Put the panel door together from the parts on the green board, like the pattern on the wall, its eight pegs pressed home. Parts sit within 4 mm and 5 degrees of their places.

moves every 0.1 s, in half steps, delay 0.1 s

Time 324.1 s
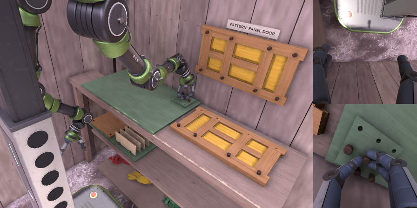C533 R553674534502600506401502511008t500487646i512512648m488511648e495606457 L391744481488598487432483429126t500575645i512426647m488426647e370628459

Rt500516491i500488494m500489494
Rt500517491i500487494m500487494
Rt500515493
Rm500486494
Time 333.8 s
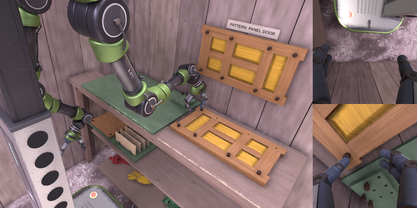C533 R565671506503600501404503473059t500461647i512537647m488537647e492621433 L391744481488598487432482429126t500575645i512426647m488426647e370628459

R478472567505548503500t500513499i500488500m500488500
R476486583506560501500t500514499i500488500m500488500
R477494587508562502500t500504499i500498500m500498500
R480498575506554499500t500510497i500493498m500493498
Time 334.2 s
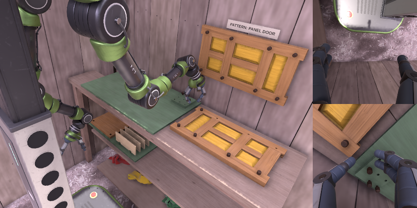C533 R562666515501600503400501496033t500475646i512525647m488525647e495616442 L391744481488598487432483429126t500575645i512426647m488426647e370628459

R484498556504542499500t500505500i500494500m500495500
R490498533502526499500i500495500
Rt500499500i500500501m500500501
Rt500509497i500493498m500493498
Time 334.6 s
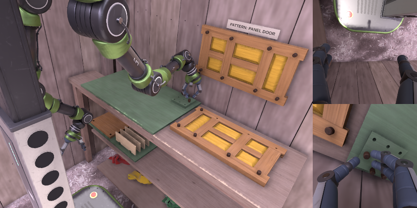C533 R560666526502600505402501522021t500482645i512519647m488519646e497608452 L391744481488598487432482429126t500575645i512426647m488426647e370628459

Rt500500501i500499500m500498500
Rt500498501
hold
hold
